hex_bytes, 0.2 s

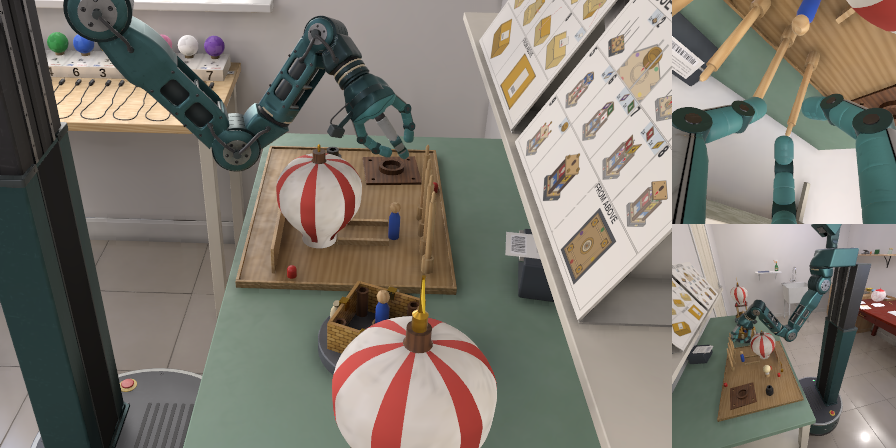R 123 639 1256, 53 85 7, -21 5 98, 36, tips 0 -26 152, 23 13 152, -23 13 152. Base. Camera 838, 0 54 84, 100 -1 0

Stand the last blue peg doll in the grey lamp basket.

8937D38D4856973817C21800800800800800800800800800800800800
